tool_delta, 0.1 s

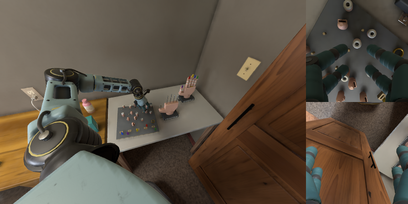R 365 47 67, 0 100 0, -78 0 63, 112, tips 19 -66 131, 19 66 131, -19 66 131, -19 -66 131. L -67 567 496, 15 98 15, 72 0 -69, 26, tips 19 22 131, 19 -21 131, -19 -21 131, -19 21 131. Base. Head 39 46. Camera 652, 0 71 70, 100 0 0

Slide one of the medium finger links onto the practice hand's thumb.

R500500500500500500500 L495501524500500500501t500500500i500500500m500500500r500500500 B500500500 E499500
